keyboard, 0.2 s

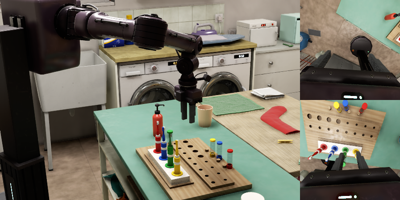R 126 560 1428, 0 100 0, 55 0 -84, 36. L -384 274 1967, 0 100 0, 69 0 -72, 110. Base. Camera 809, -1 32 95, 100 3 0

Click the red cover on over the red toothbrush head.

R> d44 f19 w6 L> d1
